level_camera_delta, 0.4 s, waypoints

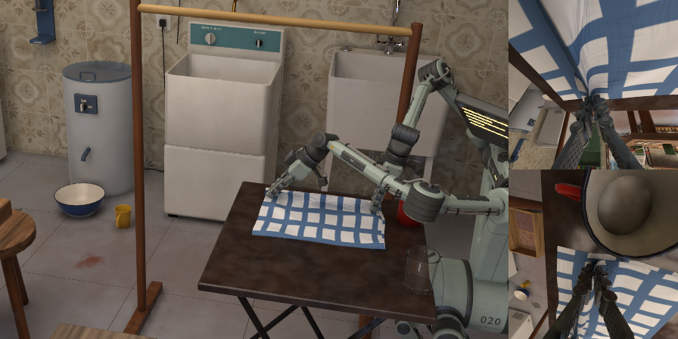R 402 855 1647, -19 97 14, -17 10 -98, 4. L 103 857 1701, -56 80 24, -17 17 -97, 3. Camera 1664, 2 42 91, 100 -6 0

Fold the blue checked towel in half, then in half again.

R500502500500500500502 L502497515500500500550
